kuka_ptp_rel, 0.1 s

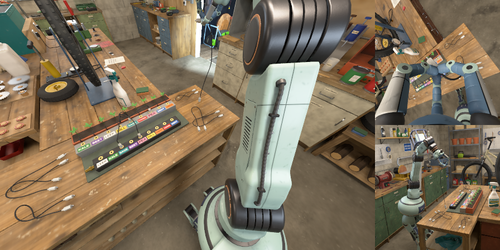R joints 41 16 49 -150 -84 -56, 517 -270 1379, 56 7 -83, -77 -31 -55, 0, tips 0 -6 130, 8 4 133, -9 4 133. Torso joints 266. Base. Camera 34 165 1509, 50 -37 -78, -60 -80 0

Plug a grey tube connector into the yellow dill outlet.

GRIP(0.0)
